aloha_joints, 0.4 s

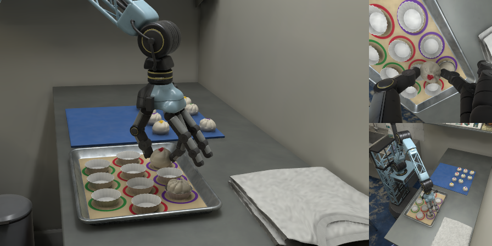R joints 18 24 -14 103 7 52 3, 623 -313 97, 3 -2 -100, 79 -61 3, 44, tips 0 -35 175, 30 111 168, 0 32 178, -30 110 168. Torso joints 383. Base. Camera 367 -1397 523, 26 92 -30, 96 -27 3
[0.312, 0.421, -0.248, 1.797, 0.126, 0.908, 0.045, 0.29, 0.000, -0.035, 0.175, 0.030, 0.111, 0.168, 0.000, 0.032, 0.178, -0.030, 0.110, 0.168, 0.383, 0.000, 0.000, 0.000]

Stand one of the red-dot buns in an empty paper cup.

[0.451, 0.446, -0.259, 1.779, 0.140, 0.902, -0.145, 0.19, 0.000, -0.033, 0.175, 0.030, 0.111, 0.167, 0.000, 0.029, 0.177, -0.030, 0.110, 0.168, 0.383, 0.000, 0.000, 0.000]
